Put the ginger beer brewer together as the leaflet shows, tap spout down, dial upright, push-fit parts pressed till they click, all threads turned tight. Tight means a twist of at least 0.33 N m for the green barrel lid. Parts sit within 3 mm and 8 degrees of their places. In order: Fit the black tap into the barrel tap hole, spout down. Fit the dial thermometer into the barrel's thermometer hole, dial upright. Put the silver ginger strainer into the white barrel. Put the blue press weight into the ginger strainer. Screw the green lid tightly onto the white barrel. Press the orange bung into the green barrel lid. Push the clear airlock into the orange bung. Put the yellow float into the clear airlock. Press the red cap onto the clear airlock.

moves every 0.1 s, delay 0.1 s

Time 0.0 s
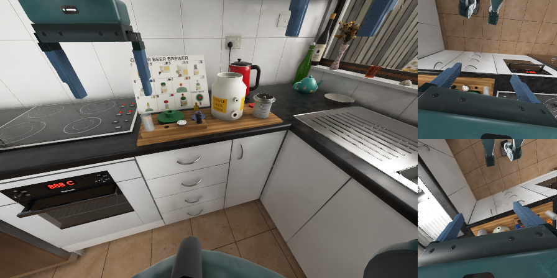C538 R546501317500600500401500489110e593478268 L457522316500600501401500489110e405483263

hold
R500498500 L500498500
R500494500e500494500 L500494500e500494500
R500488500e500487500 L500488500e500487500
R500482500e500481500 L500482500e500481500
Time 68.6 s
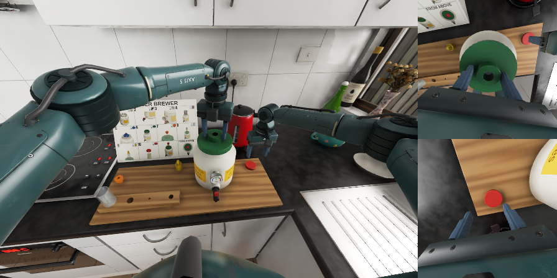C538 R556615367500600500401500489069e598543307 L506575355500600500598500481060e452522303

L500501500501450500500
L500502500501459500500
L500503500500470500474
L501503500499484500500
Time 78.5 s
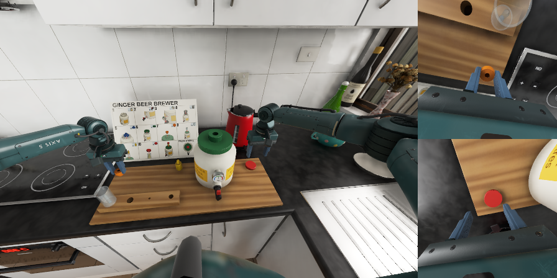C538 R556615367500600500401500489069e598543307 L410611345500600500401500490029e382544276

L545472505
L544472505
L544472505
L544472506
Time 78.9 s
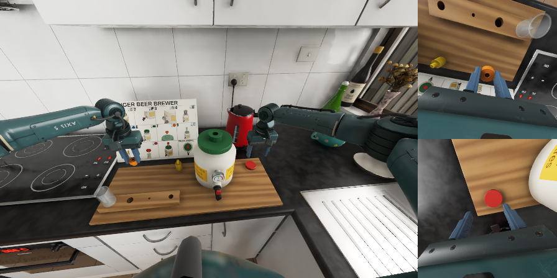C538 R556615367500600500401500489069e598543307 L429598347500600500401499490029e389538284

L545472506
L545471506
L544472505
L544472505
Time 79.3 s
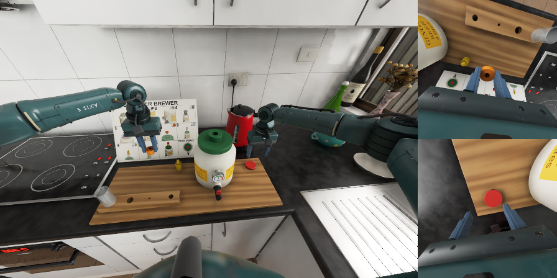C538 R556615367500600500401500489069e598543307 L448586350500600500401499490029e400533292

L544472505
L545471506
L545472506
L544472505
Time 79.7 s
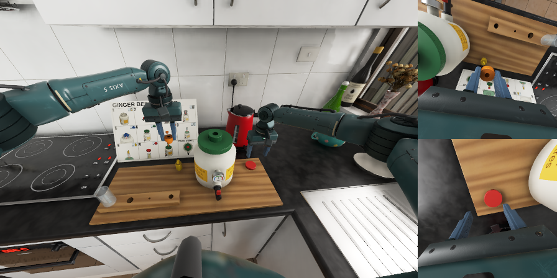C538 R556615367500600500401500489069e598543307 L467574352500600499401500490029e415527299

L544472505
L545473505
L547481505
L548489505
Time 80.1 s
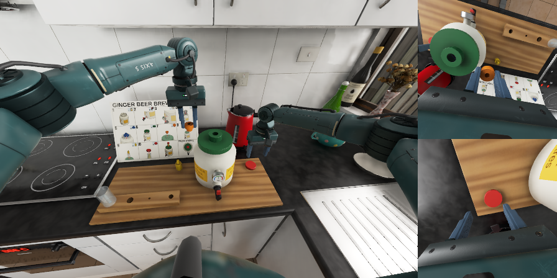C538 R556615367500600500401500489069e598543307 L486562354500600499401500490029e433521303

L542500504
L533507503501500500500
L519510503
L508509503
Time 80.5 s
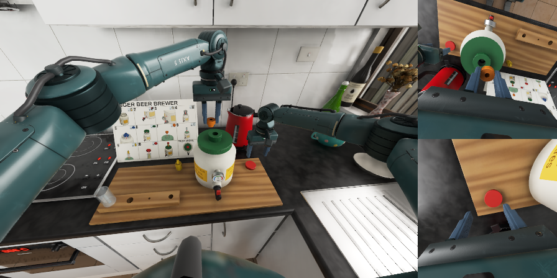C538 R556615367500600500401500489069e598543307 L504561355500600499401499490029e453521303

L502506502
L500503501
hold
hold
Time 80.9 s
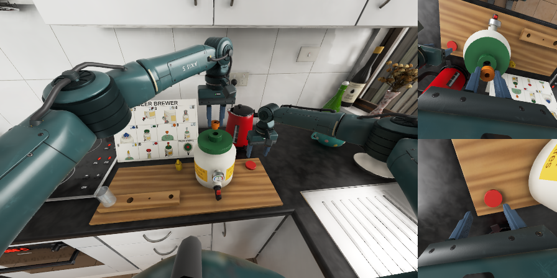C538 R556615367500600500401500489069e598543307 L506563356500600500401500490029e456522302

L501506498
L501511496
L501512497
L500509499
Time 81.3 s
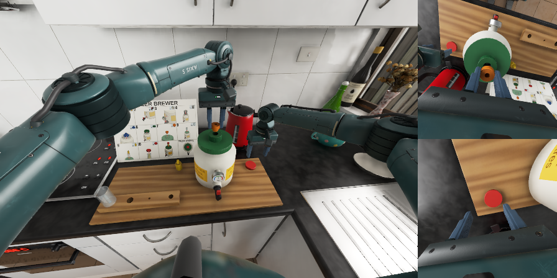C538 R556615367500600500401500489069e598543307 L507566355500600500401500490029e454523303

L500509499
L500508500
hold
L500503500
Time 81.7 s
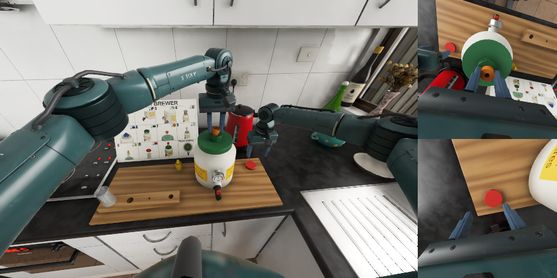C538 R556615368500600500401500489069e598543307 L507569355500600500401500490029e453525304

hold
hold
L500509500
L500514500
L500518499
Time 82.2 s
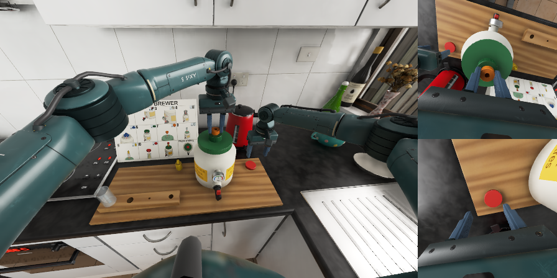C537 R556615368500600500401500489069e598543307 L507570355500600501401500490029e453525304

L500521500
L500520500
hold
hold
L500514500499500500500
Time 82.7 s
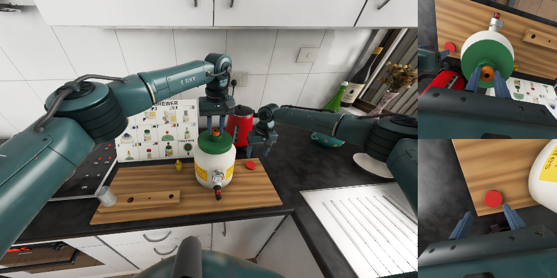C537 R556615368500600500401500489069e598543308 L507572356500600501401501489029e452526305

L500509500
L500505500
L500501500500500500515
L500500500
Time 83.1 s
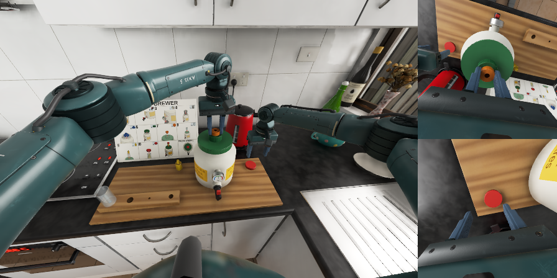C537 R556615368500600500401500489069e598543307 L507571355501600501401501489029e452526304

hold
hold
L500497500
L500486500
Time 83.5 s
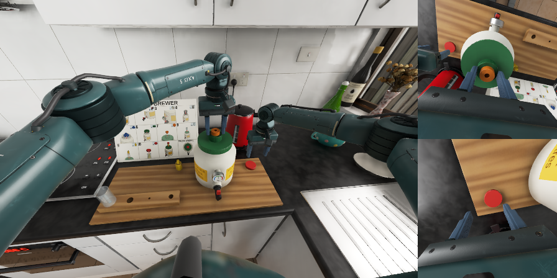C538 R556615368500600500401500489069e598543307 L507571355501600501401501489044e451526304

L497476499500500500516
L482479493e478484498
L465490486
L453503482
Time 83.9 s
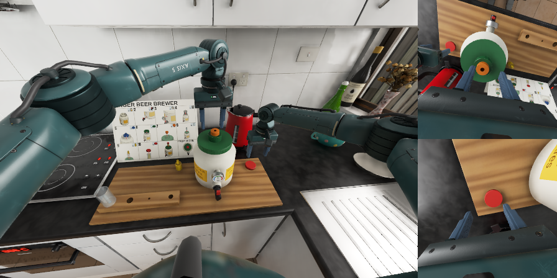C538 R556615368500600500401500489069e597543307 L501564353500600502401501489057e448522303

L450513480
L451517480
L450517479
L450517479499500501500
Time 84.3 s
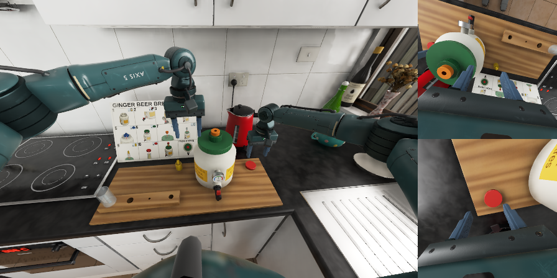C538 R556615367500600500401500489069e598543307 L481569345501600502401501489060e423522301

L450517480
L451517481
L451517480499500500500
L450517480
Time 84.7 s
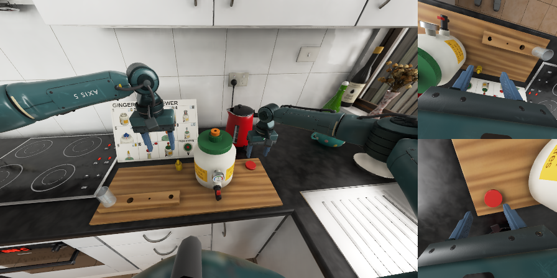C538 R556615367500600500401500489069e598543307 L460576336500600501401500489060e402527292

L450517480e461509467
L451516480e465506465
L452515480
L451516480
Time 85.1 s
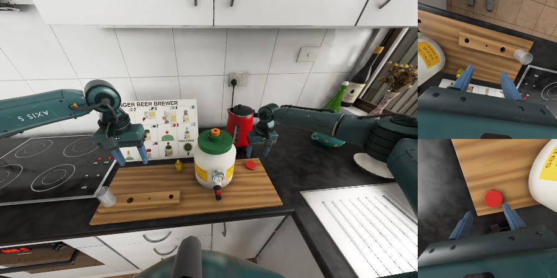C538 R556615367500600500401500489069e598543307 L438583328500600501401500489060e385531278

L451517481499500500500
L451518481
L455519482
L467523486
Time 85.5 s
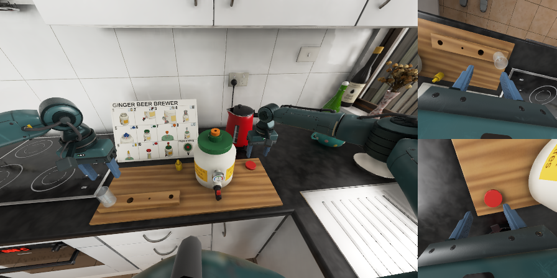C538 R556615367500600500401500489069e598543307 L417590320501600501401501489060e373536261

L482524492
L492519497
L498512500
L500505500
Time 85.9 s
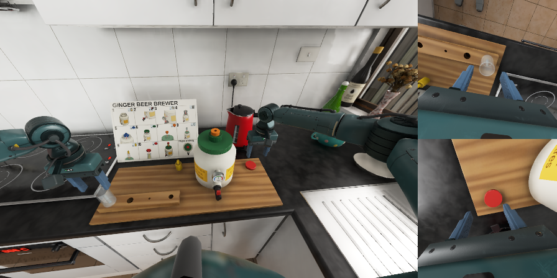C538 R556615367500600500401500489069e598543307 L410599316500600500401500489060e370540253

hold
hold
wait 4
L500512503
L499524504499500500500
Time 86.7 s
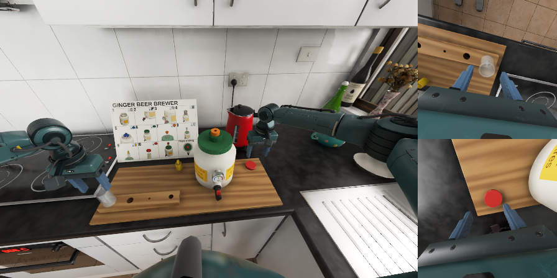C538 R556615367500600500401500489069e598543307 L410600316500600500401500489060e370540253

L498534503
L499535502e502506506
L499526501
L500515501
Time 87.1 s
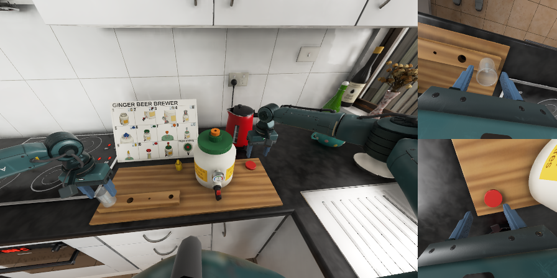C538 R556615367500600500401500489069e598543307 L410612318500600499401500489060e371543256

L500507500
L500502500
L500500500
L500500500500500500467
hold
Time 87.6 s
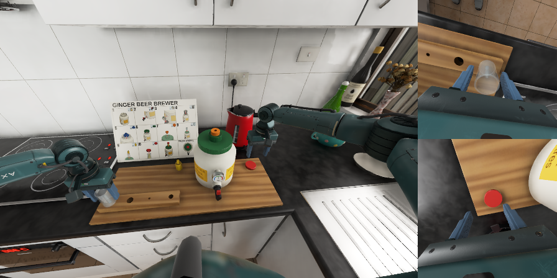C538 R556615367500600500401500489069e598543307 L409616318500600499401500489060e371544256

hold
hold
hold
hold
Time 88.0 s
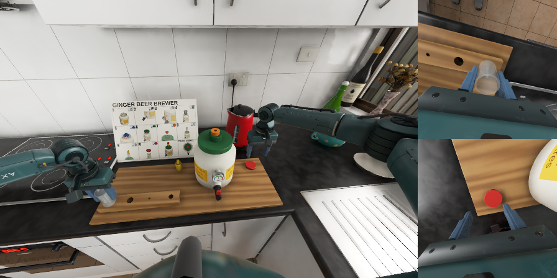C538 R556615367500600500401500489069e598543307 L409616318500600499401500489041e371544256

L500492500
L500479500
L504467502
L513459506
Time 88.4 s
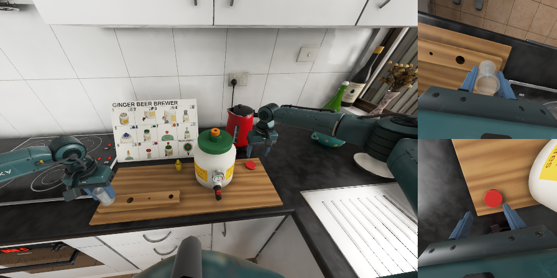C538 R556615367500600500401500489069e598543307 L410612318500600499401500489041e371543256

L525458510
L535463514
L541470517
L543472518e522485536
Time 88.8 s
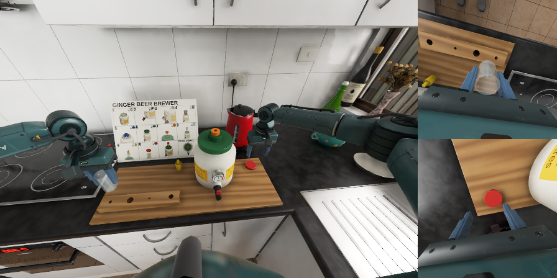C538 R556615368500600500401500489069e598543307 L419595322500600499401500489041e374538262

L544472518
L543472517
L544472517
L543471518
